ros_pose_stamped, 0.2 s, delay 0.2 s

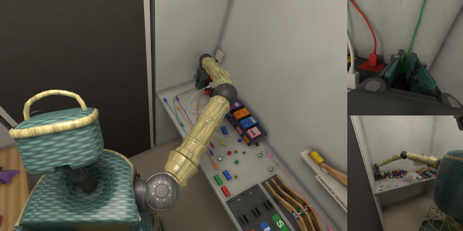R 946 -496 41, -1 1 -100, 90 43 -1, 16. Base. Camera -158 -211 1180, 58 -6 -81, -2 -100 6
pose: {position: {x: 0.9457, y: -0.4961, z: 0.0412}, orientation: {x: -0.532, y: -0.846, z: -0.001, w: 0.008}}
gripper: {position: 0.0160}
base: {forward: 0.0000, left: 0.0000, turn_left: 0.000}

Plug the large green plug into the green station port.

pose: {position: {x: 0.9544, y: -0.5135, z: 0.0411}, orientation: {x: -0.532, y: -0.847, z: 0.000, w: 0.001}}
gripper: {position: 0.0000}
